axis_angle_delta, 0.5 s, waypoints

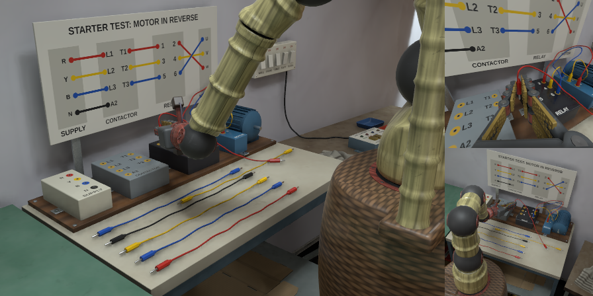R 707 43 148, 89 -41 -21, -40 -91 5, 11. Base. Camera -239 847 561, 63 -69 -35, -74 -67 -1

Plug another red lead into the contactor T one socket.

position: 6.8 4.4 -1.4; rotation: 0.06 -0.44 0.90 20.2; gripper: 0.0
base: 0.0 0.0 0.0
